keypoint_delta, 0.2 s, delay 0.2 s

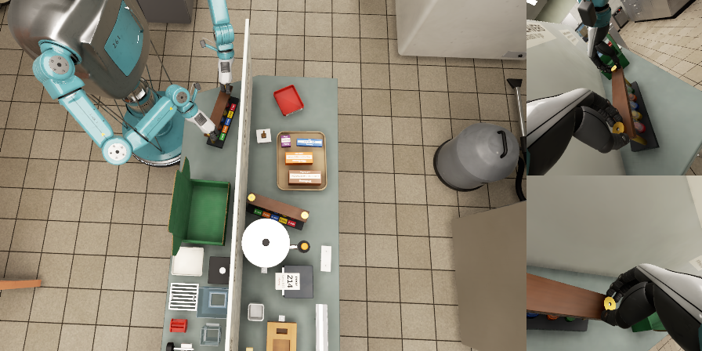R -213 1367 525, 0 100 0, 72 0 -69, 24, tips 14 27 125, 25 66 125, 6 67 125. L -150 1366 728, 1 100 0, -8 0 100, 23, tips 18 -27 125, 24 -64 125, 6 -67 125. Base. Camera 1504, 0 97 25, 100 0 0

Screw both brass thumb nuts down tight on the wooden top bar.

R500499499482500490519500511t501494500i499505500m500504500 L499499499476501506521501496t498506500i500493500m500495500
